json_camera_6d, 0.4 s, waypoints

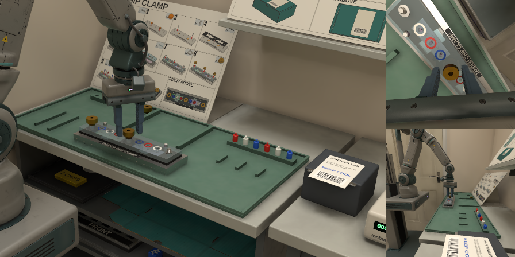R -147 2 1316, -4 91 42, -91 14 -39, 37. Camera 620, 4 -91 -42
{"arm": {"position": [-0.147, 0.002, 1.316], "rotation": [0.411, 0.397, -0.821, -0.911, 0.140, -0.388], "gripper": 0.037}}

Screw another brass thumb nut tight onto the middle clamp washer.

{"arm": {"position": [-0.147, 0.001, 1.316], "rotation": [0.976, 0.127, -0.176, -0.212, 0.403, -0.890], "gripper": 0.037}}
